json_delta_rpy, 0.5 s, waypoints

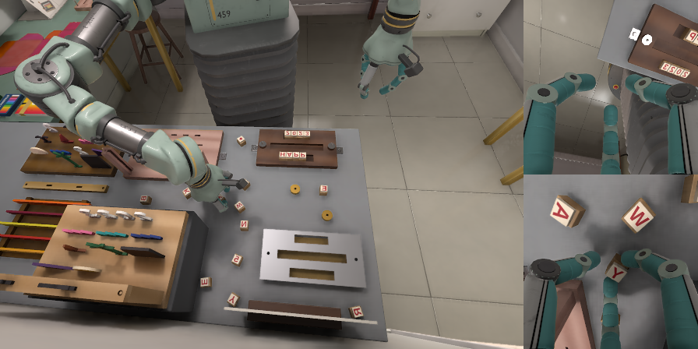R 505 -145 24, -12 13 -99, 66 -73 -17, 28, tips 0 -22 146, 19 11 147, -19 11 146. L 381 280 201, 0 0 -100, 57 -82 0, 39, tips 0 27 146, 24 -14 147, -24 -14 147. Base. Camera 812 -41 640, -49 3 -87, 18 98 -7

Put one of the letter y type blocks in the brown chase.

{"right": {"position": {"x": 1.5, "y": -1.6, "z": 7.5}, "grip": 0.06, "thumb": {"thumb_x": 0.0, "thumb_y": 2.9, "thumb_z": -1.0}, "index": {"index_x": -5.0, "index_y": -3.0, "index_z": -2.1}, "middle": {"middle_x": 5.1, "middle_y": -3.0, "middle_z": -2.1}}, "left": {"position": {"x": 0.0, "y": 0.1, "z": 0.0}, "grip": 0.28, "thumb": {"thumb_x": 0.0, "thumb_y": 0.1, "thumb_z": 0.0}, "index": {"index_x": -0.4, "index_y": 0.3, "index_z": -0.1}, "middle": {"middle_x": 0.1, "middle_y": 0.1, "middle_z": -0.1}}, "base": {"forward": 0.1, "left": 0.1, "turn_left": 0.0}}
